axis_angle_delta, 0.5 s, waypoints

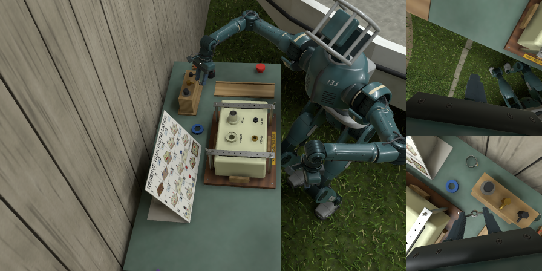R 461 -465 203, 31 3 -95, 13 -99 1, 39. L 491 331 291, -1 0 -100, -51 -86 0, 0. Base. Camera 1167 837 1593, -29 -56 -78, -84 54 -8

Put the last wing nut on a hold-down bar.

right position: -0.5 10.9 0.8; rotation: 0.01 0.01 1.00 20.7; gripper: 2.9
left position: 0.0 0.0 0.0; gripper: 0.0
